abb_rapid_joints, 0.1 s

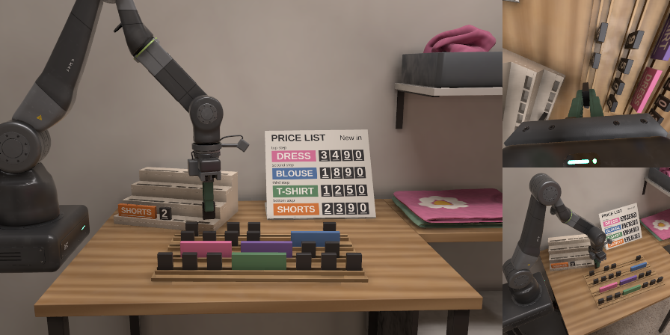R joints -8 38 100 0 42 -4, 495 -2 890, 0 0 -100, 21 -98 0, 11. Torso joints 465. Base. Camera 572 -1167 1225, 2 98 -20, 100 -3 -1
MoveAbsJ [-8.3,37.9,99.9,0.2,42.1,-3.7], vmax, fine, tool0;
g_MoveTo 10.7;
Set_torso [464.9];
Set_base [0.0,0.0,0.0];

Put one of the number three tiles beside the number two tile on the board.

MoveAbsJ [-9.9,36.4,101.0,0.1,42.6,-18.1], vmax, fine, tool0;
g_MoveTo 0.0;
Set_base [-0.1,0.1,0.0];
